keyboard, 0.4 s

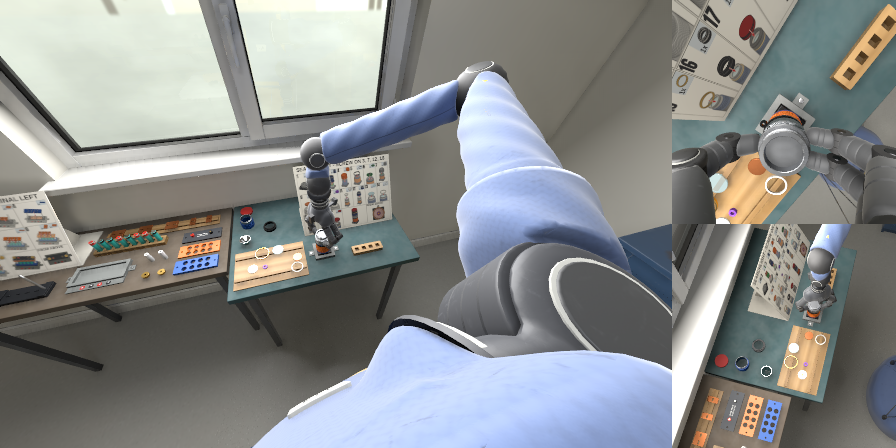R -55 677 570, 0 100 0, 72 0 -70, 49, tips 0 -38 163, 15 34 160, -15 34 160. Head -35 46. Camera 764, 0 72 69, 100 0 0

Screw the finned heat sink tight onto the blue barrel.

> d1 w1 e41 x15
